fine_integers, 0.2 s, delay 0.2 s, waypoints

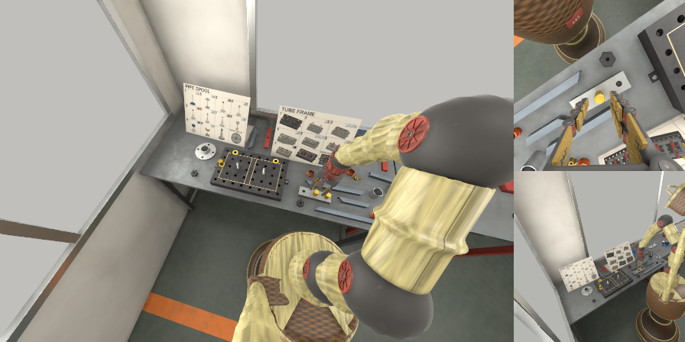R 402 -90 100, -1 0 -100, 65 76 0, 45. Base. Camera 41 195 889, 49 3 -87, 7 -100 0
40211,-9030,9966,-10887,-29409,23,4546,0,0,0

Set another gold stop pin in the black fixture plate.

40283,-8916,9931,-10888,-29409,12,4546,16,29,1
